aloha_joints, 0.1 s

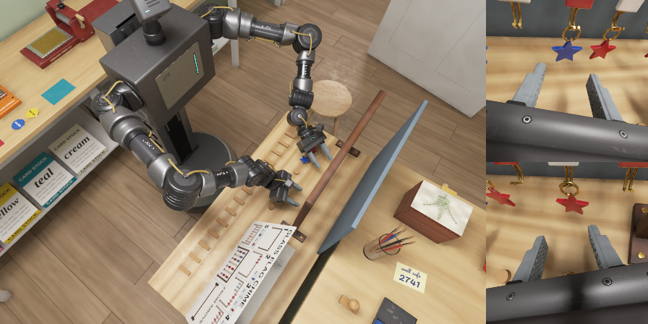R joints 93 15 -117 89 -30 -34 -47, 698 -45 83, 71 28 -65, 36 -93 0, 54. L joints 82 34 -116 98 2 -45 -79, 703 150 79, 86 -27 -44, -31 -95 -1, 54. Torso joints 673. Base. Camera 767 -461 1143, -28 35 -90, 80 59 -2
[1.436, 0.590, -2.018, 1.704, 0.040, -0.780, -1.375, 0.50, 1.626, 0.265, -2.048, 1.557, -0.519, -0.598, -0.815, 0.49, 0.673, 0.000, 0.000, 0.000]

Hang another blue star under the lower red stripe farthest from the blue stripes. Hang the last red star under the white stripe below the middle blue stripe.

[1.507, 0.607, -1.928, 1.750, -0.402, -0.722, -1.096, 0.50, 1.653, 0.214, -1.983, 1.551, -0.789, -0.499, -0.616, 0.51, 0.673, 0.000, 0.000, 0.000]
